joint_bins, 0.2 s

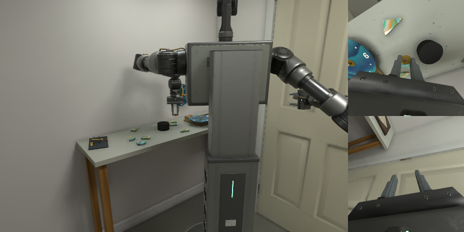R joints -53 25 55 136 -31 6 144, 311 -479 234, 97 16 -17, 17 3 98, 48. L joints 90 30 -107 100 -74 -2 158, 511 225 109, 0 0 -100, 2 100 0, 22. Torso joints 797. Base. Camera -994 248 504, 96 -1 -26, -1 -100 -2

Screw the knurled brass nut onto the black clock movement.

129 127 125 126 128 129 124 111 124 102 130 103 128 131 143 1 132 128 128 128
